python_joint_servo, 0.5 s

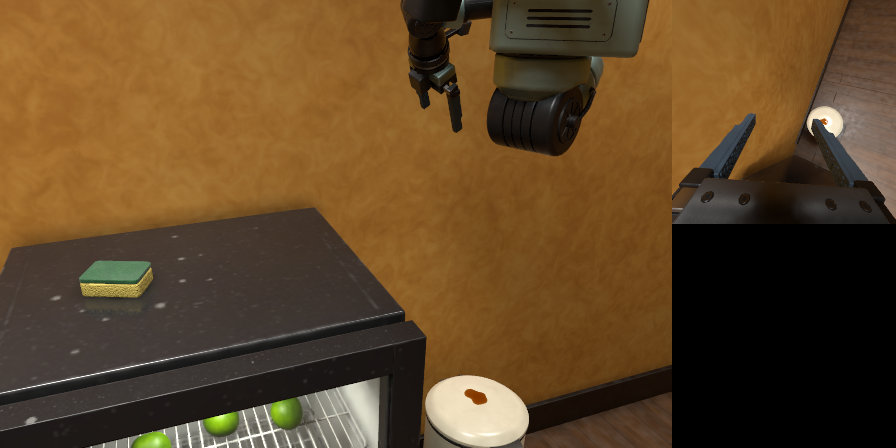R joints 110 114 -69 139 87 -105 -28, 262 -278 1097, 0 -63 -78, -84 42 -35, 80. Torso joints 546. Camera -25 777 1330, 40 -83 -40, -90 -43 -1
arm.servo_j([1.920, 1.983, -1.200, 2.431, 1.526, -1.838, -0.485])
arm.gripper.move(0.080)
torso.move(0.546)

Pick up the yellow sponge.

arm.servo_j([1.906, 1.862, -1.210, 2.434, 1.497, -1.724, -0.644])
